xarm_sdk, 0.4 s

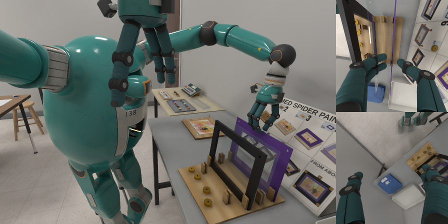R 370 -286 1195, 0 0 -100, 0 100 0, 126, tips 0 -75 146, 12 74 147, -12 74 147. L 576 112 979, -8 -7 -99, 73 68 -11, 22, tips 0 20 145, 12 -19 146, -12 -19 146. Base. Camera 529 -545 1264, -39 84 -37, 91 42 -1
right.set_servo_cartesian([369.9, -286.5, 1194.9, 179.9, -0.2, 180.0])
right.set_gripper_position(850)
right.move_thumb(0.0, -74.9, 145.6)
right.move_index(11.5, 73.7, 146.7)
right.move_middle(-11.5, 73.7, 146.7)
left.set_servo_cartesian([576.4, 111.7, 979.4, -173.9, 0.0, 132.9])
left.set_gripper_position(148)
left.move_thumb(0.0, 19.9, 145.3)
left.move_index(11.5, -19.0, 146.4)
left.move_middle(-11.5, -19.2, 146.2)
base.move(0.0, 0.0, 0.0)

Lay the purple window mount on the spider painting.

right.move_index(11.5, 73.6, 146.8)
right.move_middle(-11.5, 73.6, 146.8)
left.set_servo_cartesian([575.7, 110.6, 959.1, -174.0, 0.0, 132.9])
left.move_thumb(0.0, 20.7, 145.3)
left.move_index(11.5, -18.9, 146.3)
left.move_middle(-11.5, -20.0, 146.6)
base.move(-0.2, -0.1, 0.0)
